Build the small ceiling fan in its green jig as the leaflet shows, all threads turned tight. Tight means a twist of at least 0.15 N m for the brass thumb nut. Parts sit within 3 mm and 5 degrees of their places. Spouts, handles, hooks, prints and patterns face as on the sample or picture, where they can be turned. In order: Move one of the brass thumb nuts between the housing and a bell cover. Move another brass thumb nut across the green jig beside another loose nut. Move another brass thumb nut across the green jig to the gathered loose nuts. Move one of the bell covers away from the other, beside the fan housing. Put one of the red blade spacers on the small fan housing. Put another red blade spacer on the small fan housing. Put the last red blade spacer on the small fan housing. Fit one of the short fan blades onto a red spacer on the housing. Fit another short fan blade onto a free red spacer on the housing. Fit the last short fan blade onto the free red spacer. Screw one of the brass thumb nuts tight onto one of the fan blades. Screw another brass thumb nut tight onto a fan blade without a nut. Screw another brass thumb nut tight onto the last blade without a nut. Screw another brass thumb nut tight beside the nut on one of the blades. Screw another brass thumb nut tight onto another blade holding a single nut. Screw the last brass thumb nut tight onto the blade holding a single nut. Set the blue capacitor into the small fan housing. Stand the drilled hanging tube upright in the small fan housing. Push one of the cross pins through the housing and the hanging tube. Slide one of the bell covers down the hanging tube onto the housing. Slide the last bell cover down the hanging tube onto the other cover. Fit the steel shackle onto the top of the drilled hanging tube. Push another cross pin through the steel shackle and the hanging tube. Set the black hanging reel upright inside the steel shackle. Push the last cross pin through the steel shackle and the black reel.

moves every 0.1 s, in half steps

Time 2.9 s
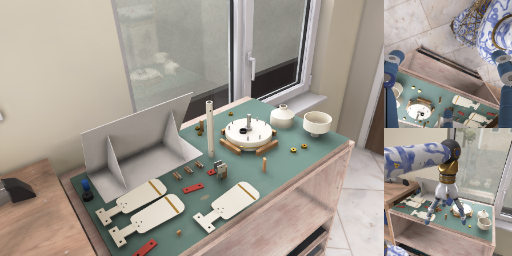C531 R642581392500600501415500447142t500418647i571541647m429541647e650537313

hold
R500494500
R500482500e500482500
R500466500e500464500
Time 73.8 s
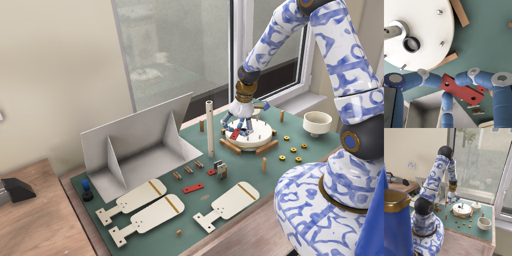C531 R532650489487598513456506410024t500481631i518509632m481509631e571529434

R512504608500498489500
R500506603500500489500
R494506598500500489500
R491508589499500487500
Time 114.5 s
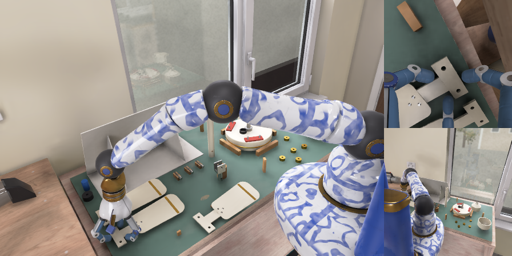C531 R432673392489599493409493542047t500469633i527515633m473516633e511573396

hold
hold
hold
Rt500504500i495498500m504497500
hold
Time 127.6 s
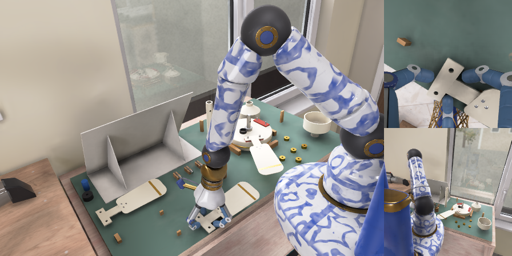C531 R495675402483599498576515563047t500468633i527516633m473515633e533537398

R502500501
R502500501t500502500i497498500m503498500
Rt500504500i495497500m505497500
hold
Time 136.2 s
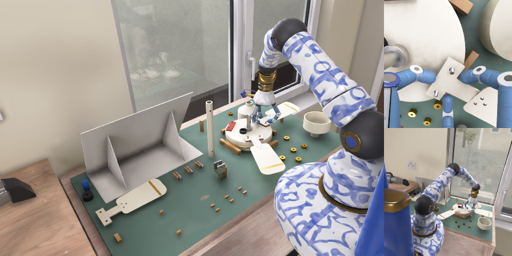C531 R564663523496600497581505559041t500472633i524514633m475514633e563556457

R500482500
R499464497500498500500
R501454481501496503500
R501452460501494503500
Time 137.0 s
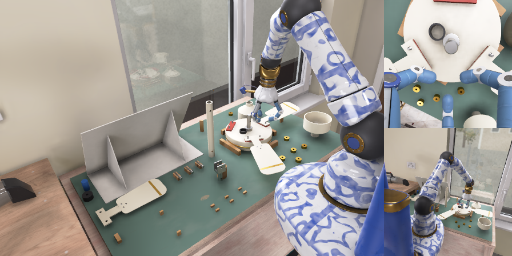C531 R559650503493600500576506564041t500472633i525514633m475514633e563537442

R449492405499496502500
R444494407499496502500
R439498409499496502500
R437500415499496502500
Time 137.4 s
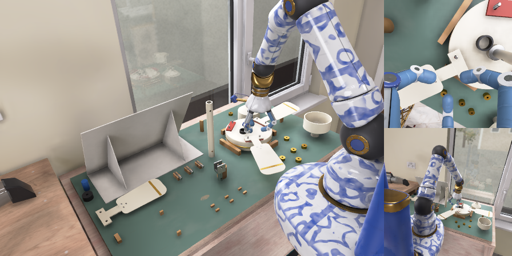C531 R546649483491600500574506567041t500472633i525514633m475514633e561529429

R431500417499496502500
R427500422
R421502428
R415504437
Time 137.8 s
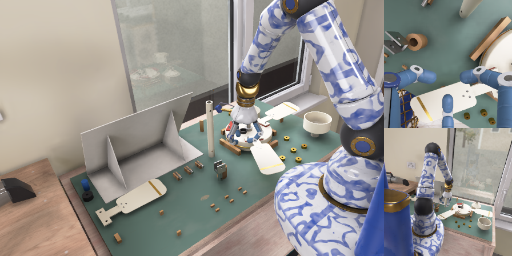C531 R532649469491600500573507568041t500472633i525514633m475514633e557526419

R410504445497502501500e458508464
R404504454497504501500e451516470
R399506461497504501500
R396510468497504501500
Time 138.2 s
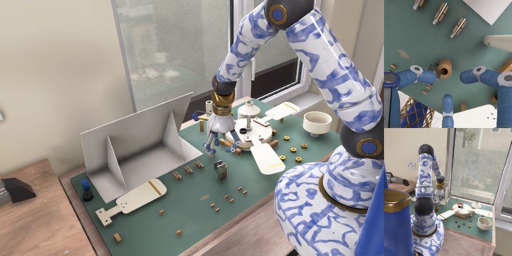C531 R509651458491600499575508566041t500472633i525514633m475514633e547529412

R399514471496504500500
R398516475496504500500
R398520475497506501500
R402522477497506501500
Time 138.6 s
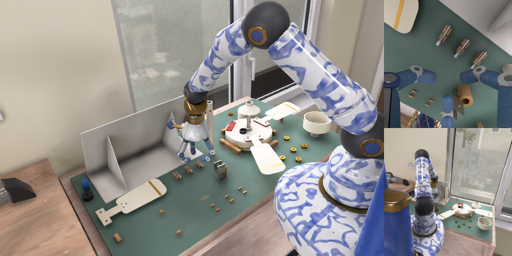C531 R490654453491600497577509563041t500472633i525514633m475514633e536537410

R413522481497504501500
R422522485497504501500
R434518487
R446516490497502501500
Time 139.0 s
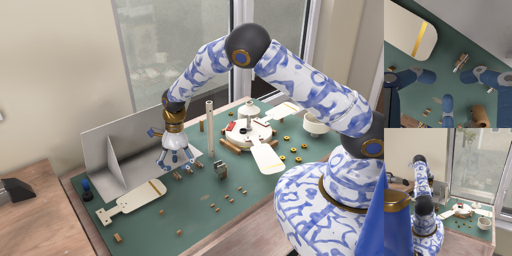C531 R471659448492600495579510561041t500472633i525514633m475514633e526547409

R454514493
R462512494499502502500
R478506496
hold
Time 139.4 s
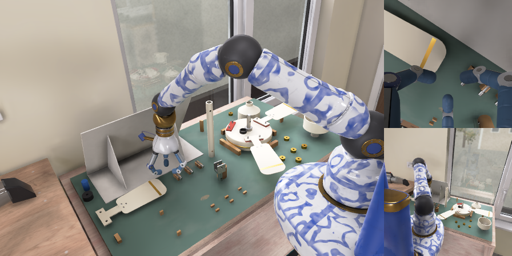C531 R465661447491599494580510560041t500472633i525514633m475514633e522553409

R500498500
hold
B500501500
R500500500 B500507500
B501518500
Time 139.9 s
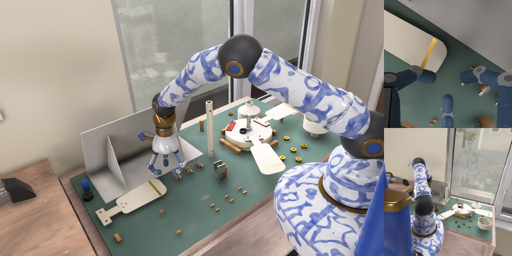C531 R464661447491599494580511560041t500472633i525514633m475514633e522553408

B501529500
B501534500
B501533500
B501525500
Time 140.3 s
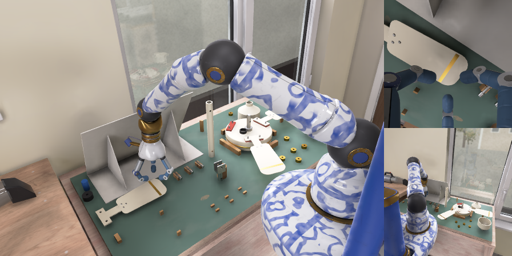C531 R453661439491599494580511560041t500472633i525514633m475514633e511553401

B500514500
hold
hold
hold
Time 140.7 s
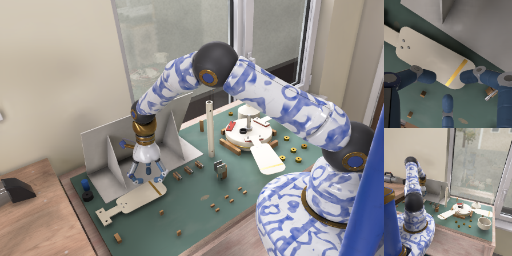C531 R450661437491599494580511560041t500472633i525514633m475514633e508553399

hold
hold
hold
R489498485
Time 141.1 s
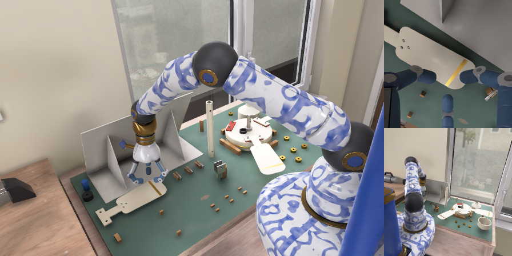C531 R450661437491599494580511560041t500472633i525514633m475514633e508553399

R476496469m501500500
R462494459
R453496456501498503500t500499500m500500499
R440498451
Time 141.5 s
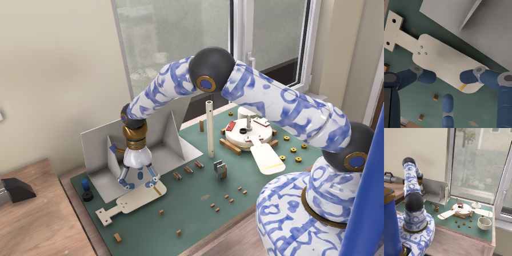C531 R442660430490599494579511560040t500472633i525514633m476514633e505555394

R429498446499500502500t500498500i502501500m498501500
R426500447
R427502450t500498500
R437504458i501501500m498501500
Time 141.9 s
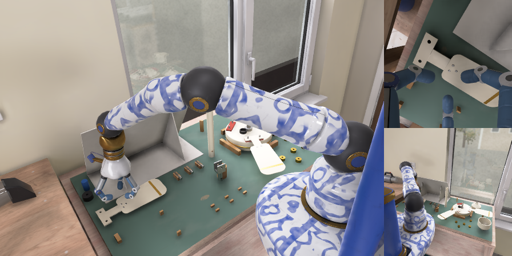C531 R429660420490599494579511560044t500470633i526515633m474515633e500564390

R444506463497500501500m499501500
R457514472
R469520481
R484522492
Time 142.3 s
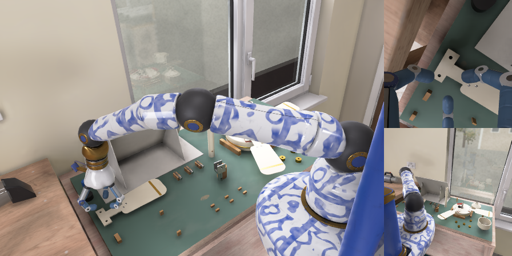C531 R417663412490599493579512560046t500469633i527515633m473516633e496575389

R496520499
R500512500
hold
R500500500
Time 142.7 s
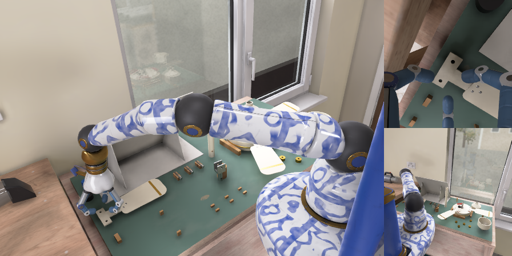C531 R417666412490599493579512560046t500469633i527515633m473516633e495577390

hold
R500502500
R502512501
R502524501
R502532501
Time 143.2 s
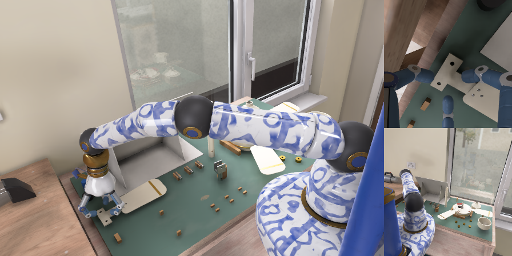C531 R417669412490599493579512560046t500469633i527515633m473516633e495579390

R500532500
R500526500
R500520500
R500510500
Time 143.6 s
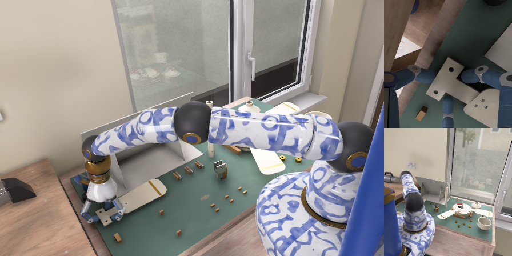C531 R417674412490599493579512560046t500469633i527515633m473516633e494582390

hold
hold
Rt500501500i497498500m503498500
Rt500504500i495497500m504497500
Rm504497500
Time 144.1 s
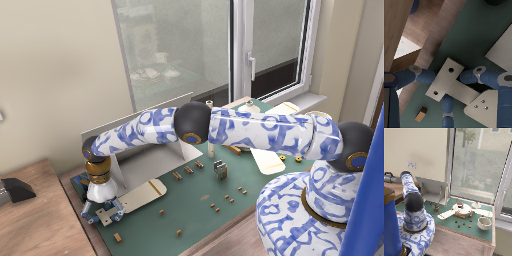C531 R417675412490599493579512560040t500471633i524514633m476514633e494583390

Rt500504500i495497500m505497500
Rt500506500i495497500m505498500
Rt500500499i499500500m502499500
Rt500503498i495497497m504498497
Rt500506496i491494493m509495494
Rt500509496i487493492m512493492
hold
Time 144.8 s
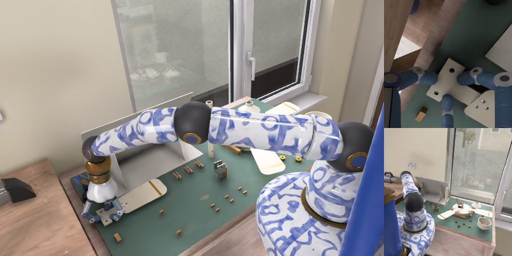C531 R417674412490599493579513560032t500474632i520512632m479512632e494583390

Ri489494493
Rm510495494
hold
R500498500i490494494
R500484500
R502464501
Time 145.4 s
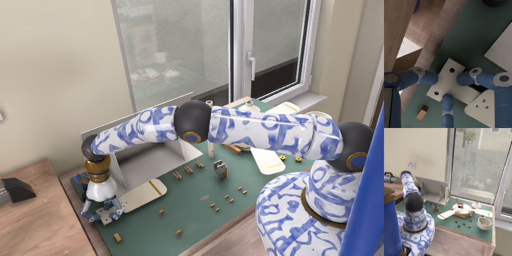C531 R417672412490599493579513560032t500475632i520512632m480512632e495582390

R507444503503498499500
R517432507505494498500
R533420515508488497500
R551416522510484495500
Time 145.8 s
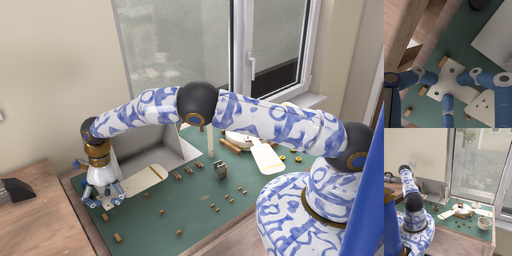C531 R422658414491600496575509565032t500475632i520512632m480512632e498570388

R563416527511482494500
R568418529511482494500
R569420531509484493500
R569422531509484493500
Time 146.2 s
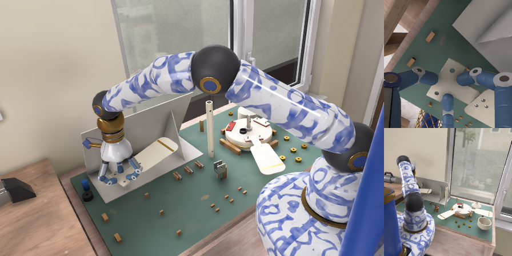C531 R436641421494600503567502574032t500475632i520512632m480512632e507551385

R572420535507482492500
R572424537507482492500
R572428541507480492500
R572432545507478494500
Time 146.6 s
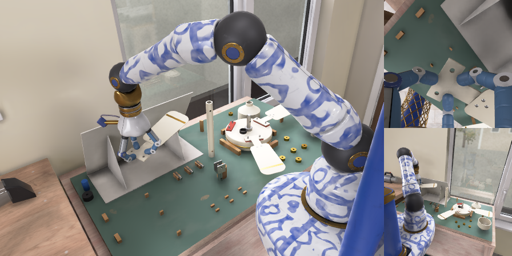C531 R452625428497600507556496583032t500475632i520512632m480512632e518537385

R573438554505474493500
R571448564501470492500e540470518
R566460573499468491500
R564468577498466493500
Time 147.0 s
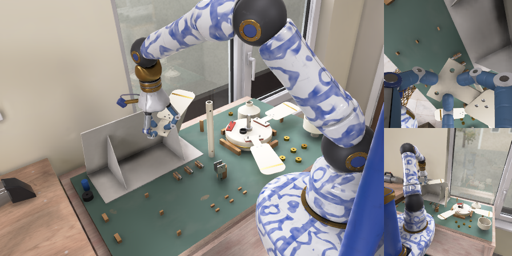C531 R466615442500600508536493593032t500475632i520512632m480512632e528529389

R563474580498462493500
R560478582498462495500
R559482581498464495500
R559484579498464495500
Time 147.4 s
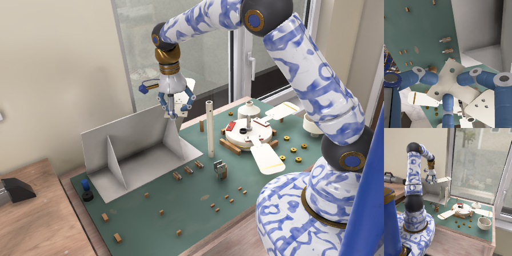C531 R480611459502600506509494599032t500475632i520512632m480512632e533528398

R560484582497462497500
R562486582497462497500
R562488582497462497500
R563490580495464496500
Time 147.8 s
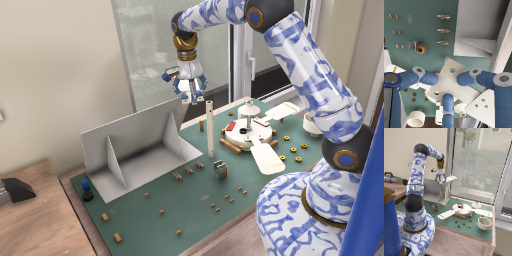C531 R491608475503600504484497599032t500475632i520512632m480512632e536529408

R563494580495464496500
R563498580496462499500
R561504580496462499500
R560514577496462499500
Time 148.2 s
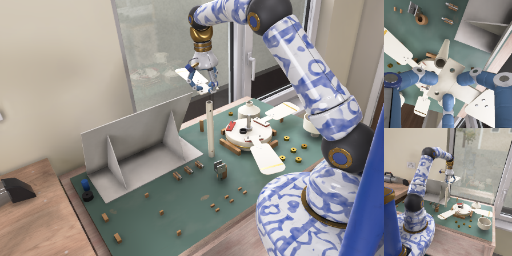C531 R507608494504600500455502589032t500475632i520512632m480512632e539534420

R555532573496464499500m510493494
R552548570497462497500
R549564562497464497500
R544578554496464499500
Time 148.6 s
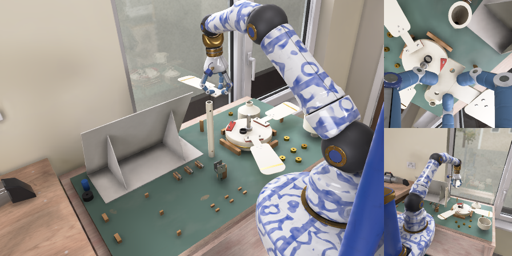C531 R518620508507600498432506573031t500475632i520512632m480512632e542543433

R539586548496464499500
R536590544497464497500
R533590537497466497500
R526584532498468499500
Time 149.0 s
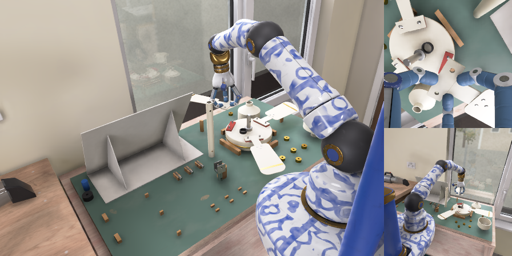C531 R525637516510599496417510555031t500475632i520512632m480512632e543554444

R521574523498472499500
R512562513498478499500
R506556507498486499500
R503550503e491526507
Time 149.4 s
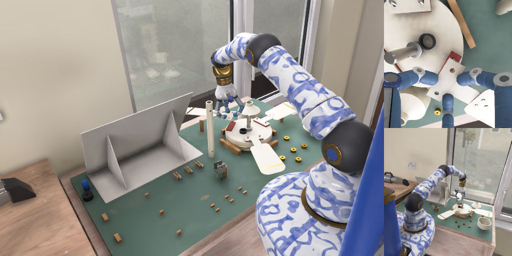C531 R528653520512599495409513540031t500475632i520512632m480512632e544563449

R500542500
R498530499
R501516498
hold
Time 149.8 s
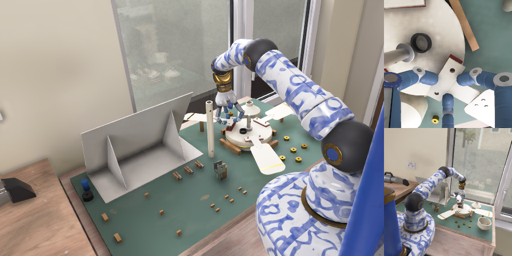C531 R528659520512599495409513540031t500475632i520512632m480512632e542567450

hold
hold
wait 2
R500500500503500503500
R500504500507502505500
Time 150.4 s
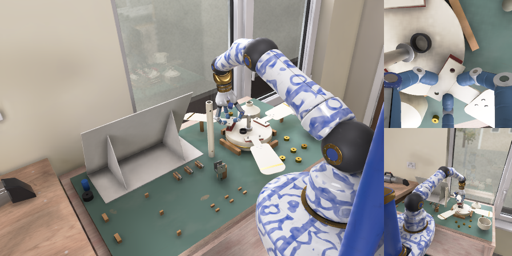C531 R528659520511599496409512540031t500475632i520512632m480512632e543566450

R502508501507502505500
R500510500
R500510500
R500508500
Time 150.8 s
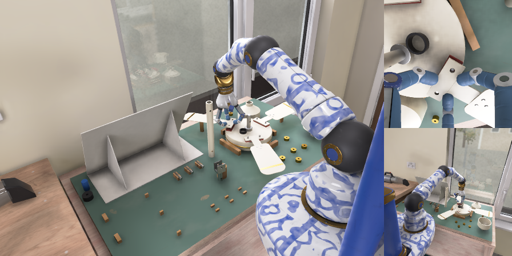C531 R528661520509600499409509541031t500475632i520512632m480512632e543565449

R500508500
R500508500
R500510500
R500510500
